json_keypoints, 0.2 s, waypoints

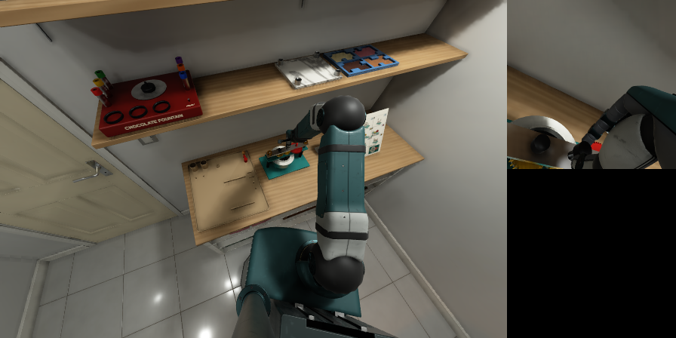R 671 97 201, -1 0 -100, 99 13 -1, 5, tips 15 32 125, 16 61 126, 7 45 63. Base. Head 10 58. Camera 8 185 963, 52 9 -85, 17 -99 0
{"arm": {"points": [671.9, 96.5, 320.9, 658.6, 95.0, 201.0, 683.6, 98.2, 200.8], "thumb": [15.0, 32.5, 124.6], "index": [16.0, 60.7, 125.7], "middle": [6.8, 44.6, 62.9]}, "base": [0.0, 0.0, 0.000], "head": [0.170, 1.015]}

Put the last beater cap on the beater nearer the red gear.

{"arm": {"points": [678.3, 93.6, 320.9, 668.2, 92.6, 201.0, 688.0, 95.1, 200.9], "thumb": [16.6, 43.5, 121.6], "index": [17.4, 50.1, 122.5], "middle": [6.8, 44.7, 62.9]}, "head": [0.172, 1.015]}
